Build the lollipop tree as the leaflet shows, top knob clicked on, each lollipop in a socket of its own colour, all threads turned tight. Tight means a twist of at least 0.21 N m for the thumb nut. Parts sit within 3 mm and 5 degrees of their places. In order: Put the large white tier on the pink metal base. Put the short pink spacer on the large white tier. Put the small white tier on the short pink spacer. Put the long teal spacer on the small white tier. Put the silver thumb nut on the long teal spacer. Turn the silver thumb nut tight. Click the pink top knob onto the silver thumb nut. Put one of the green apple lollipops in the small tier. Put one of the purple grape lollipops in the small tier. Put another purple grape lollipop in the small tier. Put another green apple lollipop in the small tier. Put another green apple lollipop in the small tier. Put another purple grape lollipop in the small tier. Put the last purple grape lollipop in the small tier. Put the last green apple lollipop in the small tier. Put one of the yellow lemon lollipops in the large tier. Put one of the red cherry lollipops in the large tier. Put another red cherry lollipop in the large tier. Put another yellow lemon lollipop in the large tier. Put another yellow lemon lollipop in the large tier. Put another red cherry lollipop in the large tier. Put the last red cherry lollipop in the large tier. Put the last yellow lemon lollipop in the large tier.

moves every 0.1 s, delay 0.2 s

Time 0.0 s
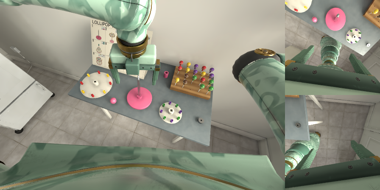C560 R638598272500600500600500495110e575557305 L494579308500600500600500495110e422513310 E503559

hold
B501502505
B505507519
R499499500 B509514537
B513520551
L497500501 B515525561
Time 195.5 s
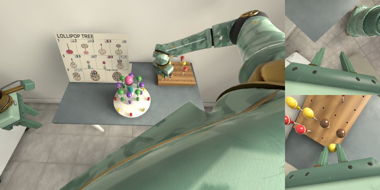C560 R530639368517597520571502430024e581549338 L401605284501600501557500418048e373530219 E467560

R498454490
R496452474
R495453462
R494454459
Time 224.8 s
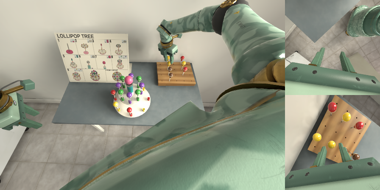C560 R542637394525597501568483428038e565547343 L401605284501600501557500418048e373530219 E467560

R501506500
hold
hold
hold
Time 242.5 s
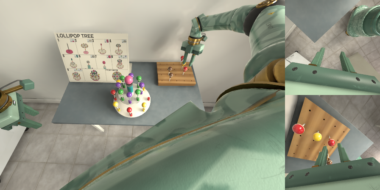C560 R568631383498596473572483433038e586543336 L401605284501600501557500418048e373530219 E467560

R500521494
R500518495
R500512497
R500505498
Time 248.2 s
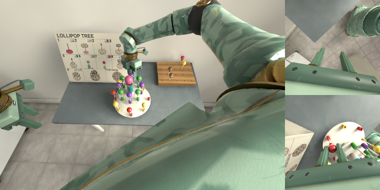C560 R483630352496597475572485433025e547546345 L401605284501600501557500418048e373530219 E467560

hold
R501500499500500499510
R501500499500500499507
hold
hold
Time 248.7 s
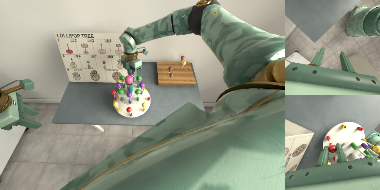C560 R483630352497597475572484433035e546546345 L401605284501600501557500418048e373530219 E467560

R500498500
R500495501
R501491503500500501500
R507483508501500501500
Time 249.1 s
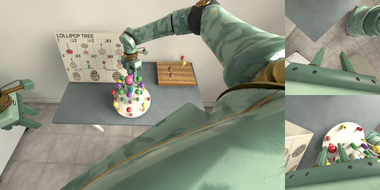C560 R483629352497597475572484433032e546545345 L401605284501600501557500418048e373530219 E467560

R515477515503499500500
R532485522505498500500
R546498527508497500500
R554505530509496500500
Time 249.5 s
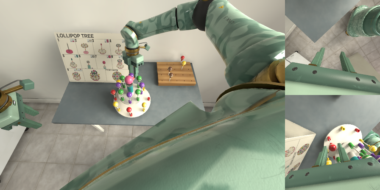C560 R487622357497597478573487433032e553540345 L401605284501600501557500418048e373530219 E467560

R553505529509496500500
R553505529510496500500
R553505529510496500500
R553505530509496500500
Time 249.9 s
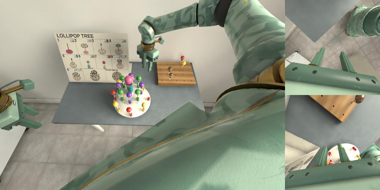C560 R509624370497600491577496436032e570539343 L401605284501600501557500418048e373530219 E467560

R553505530509496500500
R554505530510496500500
R553505529510495501500
R553505529510495501500
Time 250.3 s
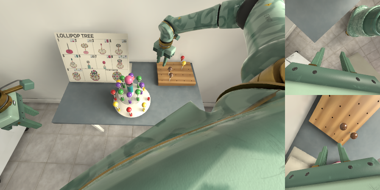C560 R531627383496600505580506441032e584540337 L401605284501600501557500418048e373530219 E467560

R553504529510495501500
R551504529510495501500e516502490
R549504528509495501500e512502491
R538502522507496501500e507503495
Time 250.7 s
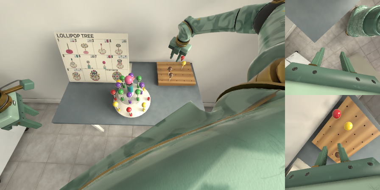C560 R553629396493598519584516448032e593541332 L401605284501600501557500418048e373530219 E467560

R526501514505497501500
R513500507
R503500502
hold
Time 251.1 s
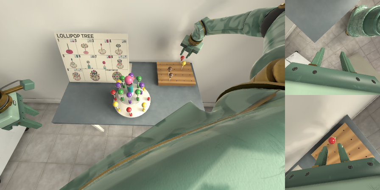C560 R568630404491596527586521454032e596542330 L401605284501600501557500418048e373530219 E467560

hold
hold
hold
hold
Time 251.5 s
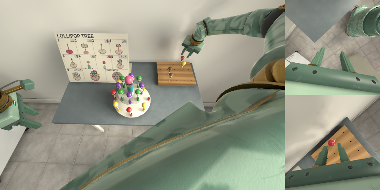C560 R568630405491596528586521454032e595542330 L401605284501600501557500418048e373530219 E467560

R499500499
hold
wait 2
R500503501500500500506
R499508502
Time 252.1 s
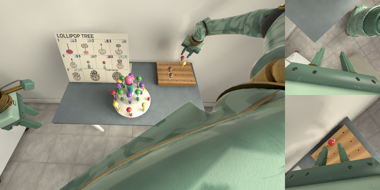C560 R568630405491596528586521454032e595542330 L401605284501600501557500418048e373530219 E467560

R499516505
R499520506
R498517505
R499511503501500500500
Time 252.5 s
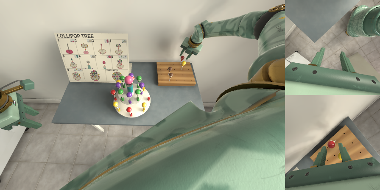C560 R567637407491596527586521454038e591546333 L401605284501600501557500418048e373530219 E467560

R500505502
hold
R500500500
hold
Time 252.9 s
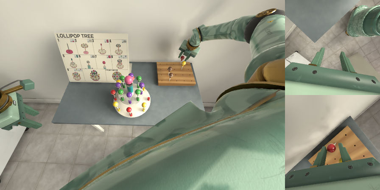C560 R567640408491596528586522454038e589548334 L401605284501600501557500418048e373530219 E467560

hold
hold
hold
R501499500
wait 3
R500499499500500500462
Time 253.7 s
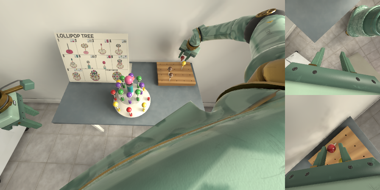C560 R567640408491596528586522454038e589548334 L401605284501600501557500418048e373530219 E467560

hold
hold
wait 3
R500495500
R500488500
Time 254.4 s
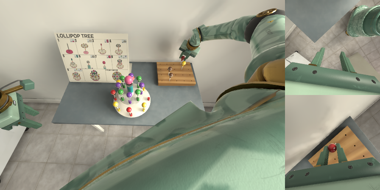C560 R567640408491596528586522454025e589548334 L401605284501600501557500418048e373530219 E467560

R500477500
R500465500
R493461490500495500500
R480465472500487500500
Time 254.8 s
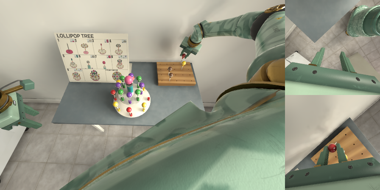C560 R567630408491595528586522455025e593543332 L401605284501600501557500418048e373530219 E467560

R470471460500481500500
R466473456499480500500
R465477457499479500500
R464482457499479500500
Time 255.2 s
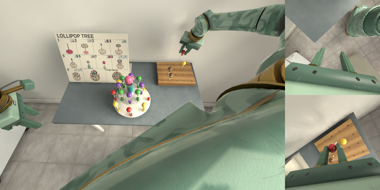C560 R557617394485595527595521476025e604538324 L401605284501600501557500418048e373530219 E467560

R463487455499478500500
R463492453499477500500
R463497453499478500500
R463500453499478500500
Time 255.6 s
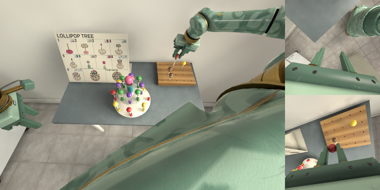C560 R542611375479595522598520507025e608538320 L401605284501600501557500418048e373530219 E467560

R463503453500477500500
R463506453500477501500e491498511
R464510453499478501500
R464514454499478500500
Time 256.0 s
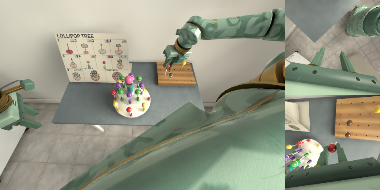C560 R527612355473595515591520537025e606538322 L401605284501600501557500418048e373530219 E467560

R466519456500479500500
R467521457500479500500
R472519462500482501500
R480513473499487501500
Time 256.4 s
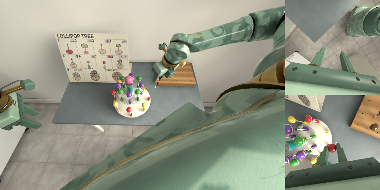C560 R512619336470595506575519564025e595539331 L401605284501600501557500418048e373530219 E467560

R488508484499493501500
R496503493500497500500
hold
hold
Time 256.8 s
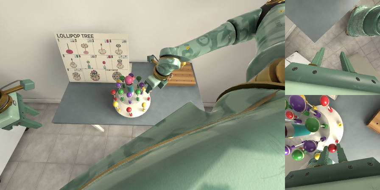C560 R506623328469595501566520572025e589541335 L401605284501600501557500418048e373530219 E467560

hold
R500500500
R500502500501500501500
R500503500
R500504500
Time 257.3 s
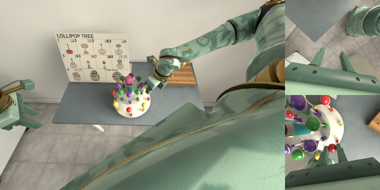C560 R506624328469595502566520573025e589542335 L401605284501600501557500418048e373530219 E467560

R500505500
R501506500501500501500e497500501
R501506499
R500505499501500501500
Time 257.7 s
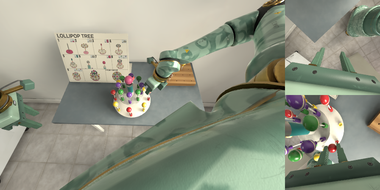C560 R506626328468595503566520573025e588542335 L401605284501600501557500418048e373530219 E467560

R501505499502500500500
R501505498
R500505498501500501500
R500504499
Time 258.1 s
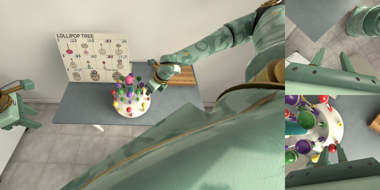C560 R507628328468595505565519573025e588543335 L401605284501600501557500418048e373530219 E467560

R500502499
R500501499500500500500
hold
hold
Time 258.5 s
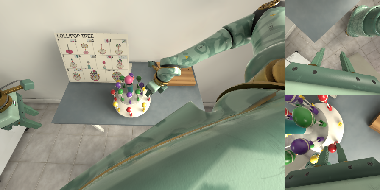C560 R506629328467594505565519573025e588544335 L401605284501600501557500418048e373530219 E467560

hold
R500500499500500500510
R500500499500500500507
hold
R501497500
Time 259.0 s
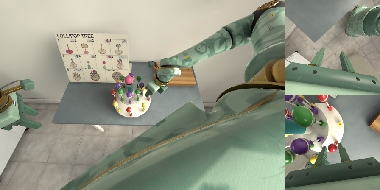C560 R506629327467594505566519573032e588544335 L401605284501600501557500418048e373530219 E467560

R503493500
R510485504499503499500
R519477510498508498500
R530483522496516497500
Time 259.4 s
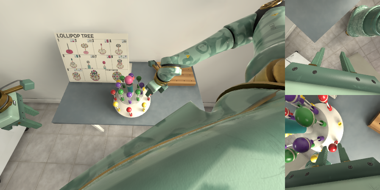C560 R508626328468594506567519572032e590542334 L401605284501600501557500418048e373530219 E467560

R539496535494525496500
R544505545492531496500
R545507546491532496500
R544506545491532497500
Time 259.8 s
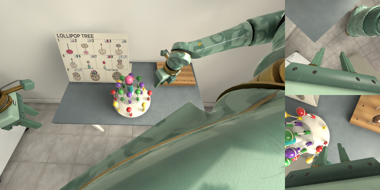C560 R523623342474596507587520545032e602540326 L401605284501600501557500418048e373530219 E467560

R544505544491531498500
R544506545491532500500
R544506545491532501500
R542505545491532501500
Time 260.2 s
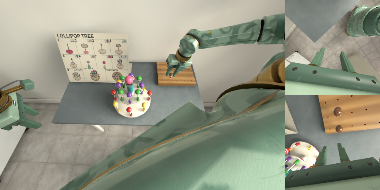C560 R541626362479598503598521498032e606540322 L401605284501600501557500418048e373530219 E467560

R542505545492532502500
R540505545493531504500e488501511
R540505545493531504500e482503515
R533503539495525504500
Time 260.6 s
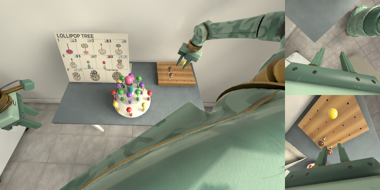C560 R559629381475597500585521451032e602541325 L401605284501600501557500418048e373530219 E467560

R523503527497518503500
R513501514499510502500
R504500505
hold
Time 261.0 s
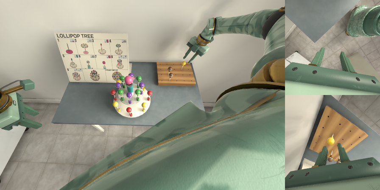C560 R570630394470595501566521428032e596543330 L401605284501600501557500418048e373530219 E467560

hold
hold
hold
R499504499500500499506
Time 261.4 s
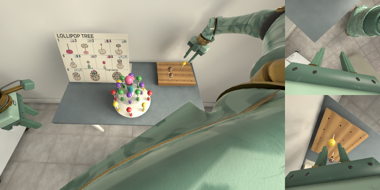C560 R570630394470595501566522428032e596544330 L401605284501600501557500418048e373530219 E467560

R498510499
R496517500
R495520501
R495518500
R496512500
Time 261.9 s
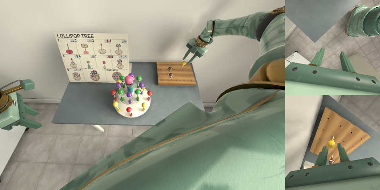C560 R569635394471596501566521428038e592547332 L401605284501600501557500418048e373530219 E467560

R498506500
hold
hold
hold
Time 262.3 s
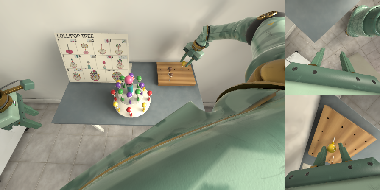C560 R567640394471596501566521428038e590549333 L401605284501600501557500418048e373530219 E467560

R500499499500500500462
hold
hold
hold
hold
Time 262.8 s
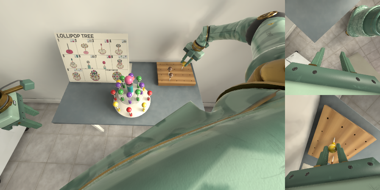C560 R567640394471596501566521428024e591549333 L401605284501600501557500418048e373530219 E467560

hold
R500495500
R500488500
R500477500
R500465499
R491460493500497500500
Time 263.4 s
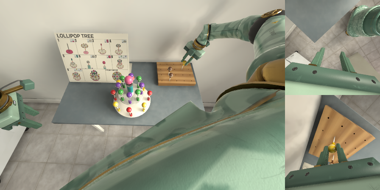C560 R567635394471596501566521428024e593546332 L401605284501600501557500418048e373530219 E467560

R475463481500492500500
R462468473499488500500
R458472470499486500500
R456477470499485500500
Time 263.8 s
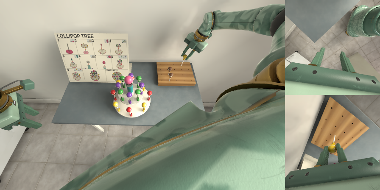C560 R558619388471596499573521435024e600539327 L401605284501600501557500418048e373530219 E467560

R455482469499485500500e499492501
R453488468499485500500e493493506
R453493467500485500500e490494509
R453499467500484500500e485497512
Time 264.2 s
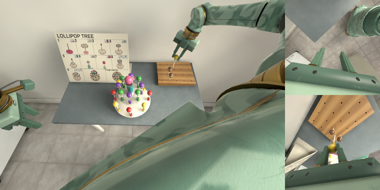C560 R540612375473596493585521452024e600536327 L401605284501600501557500418048e373530219 E467560

R453503467499484500500
R454509467499485500500
R454513469500485501500
R456518470500486501500
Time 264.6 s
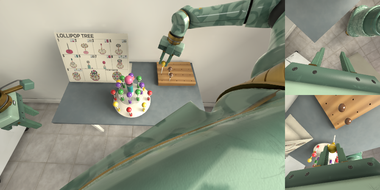C560 R520613360476596487594520473024e592535333 L401605284501600501557500418048e373530219 E467560

R458522470500486500500
R465520475500488500500
R474515481500491501500
R485509489500495501500
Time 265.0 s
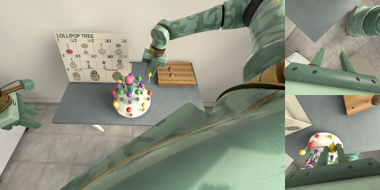C560 R503621348479596483598519492024e578538340 L401605284501600501557500418048e373530219 E467560

R494503495
hold
hold
hold
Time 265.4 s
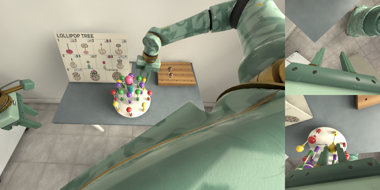C560 R499623345479596482598520496024e574540341 L401605284501600501557500418048e373530219 E467560

R501501500
R501502500499500501500
R501503500
R501504500500500501500
R500505500
R500505500
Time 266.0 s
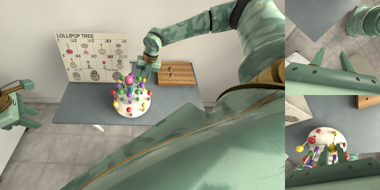C560 R499624345478596481598521496024e575541341 L401605284501600501557500418048e373530219 E467560

R501505499500500501500
R501506499
R501505498501500501500
R501504498502500501500
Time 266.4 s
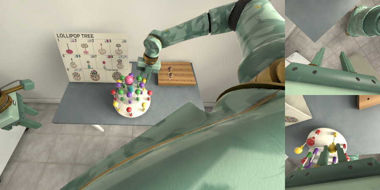C560 R499627345477596481597522496024e575542341 L401605284501600501557500418048e373530219 E467560

R501504498
R501505499e500499500
Re497499501
R500501500
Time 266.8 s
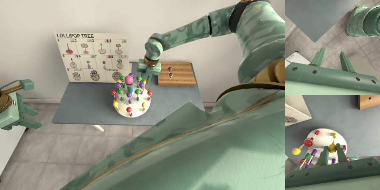C560 R499629345476596483597524496024e575542341 L401605284501600501557500418048e373530219 E467560

R500500500500500500500
hold
R501500500500500500510
R501500500500500500508
